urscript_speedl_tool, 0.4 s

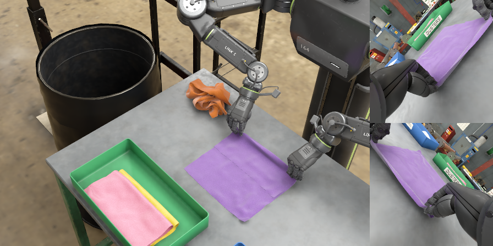R 168 1124 1034, -4 100 -6, -56 -8 -83, 0, tips 14 32 106, 19 44 106, 3 43 105, -10 38 102, -23 40 92. L 314 1125 865, -7 100 -3, 89 8 44, 0, tips 12 -30 105, 16 -42 105, 3 -41 105, -11 -39 103, -23 -40 92. Base. Camera 1975, -1 72 69, 100 1 0

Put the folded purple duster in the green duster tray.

speedl(in_tool([-0.012, 0.051, -0.091, -0.09, -0.02, 0.00]), a=5) # right
rq_move(255) # right
set_thumb([0.000, 0.000, 0.000]) # right
set_index([0.000, 0.000, 0.000]) # right
set_middle([0.000, 0.000, 0.000]) # right
set_ring([0.000, 0.000, 0.000]) # right
set_little([0.000, 0.000, 0.000]) # right
speedl(in_tool([-0.013, -0.052, -0.094, 0.10, 0.00, 0.00]), a=5) # left
rq_move(255) # left
set_thumb([0.000, 0.000, 0.000]) # left
set_index([0.000, 0.000, 0.000]) # left
set_middle([0.000, 0.000, 0.000]) # left
set_ring([0.000, 0.000, 0.000]) # left
set_little([0.000, 0.000, 0.000]) # left
set_base([0.000, 0.000, 0.000])
